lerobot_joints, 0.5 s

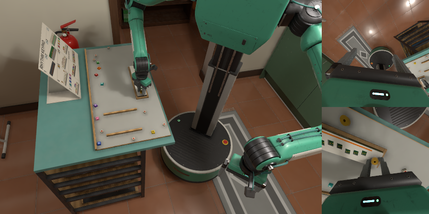R joints -28 54 -23 118 -151 67 53, 250 -378 51, 0 0 -100, 23 97 0, 28. L joints 57 41 -61 93 66 -95 44, 630 245 303, 0 1 -100, 0 -100 -1, 110. Torso joints 889. Base. Camera 1039 115 1063, -57 -26 -78, -48 87 6
{"right_j1.pos": -28.4, "right_j2.pos": 53.9, "right_j3.pos": -23.2, "right_j4.pos": 117.6, "right_j5.pos": -150.8, "right_j6.pos": 66.5, "right_j7.pos": 53.0, "right_grip.pos": 25, "left_j1.pos": 56.7, "left_j2.pos": 41.3, "left_j3.pos": -61.3, "left_j4.pos": 92.8, "left_j5.pos": 65.6, "left_j6.pos": -95.3, "left_j7.pos": 43.9, "left_grip.pos": 100, "t1.pos": 888.6, "forward.pos": 0.0, "left.pos": 0.0, "turn_left.pos": 0.0}

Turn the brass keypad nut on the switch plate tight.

{"right_j1.pos": -16.3, "right_j2.pos": 64.3, "right_j3.pos": -41.9, "right_j4.pos": 117.6, "right_j5.pos": -149.2, "right_j6.pos": 59.6, "right_j7.pos": 0.0, "right_grip.pos": 25, "left_j1.pos": 56.6, "left_j2.pos": 41.4, "left_j3.pos": -61.3, "left_j4.pos": 92.9, "left_j5.pos": 65.6, "left_j6.pos": -95.3, "left_j7.pos": 43.9, "left_grip.pos": 100, "t1.pos": 888.6, "forward.pos": 0.0, "left.pos": 0.0, "turn_left.pos": 0.0}
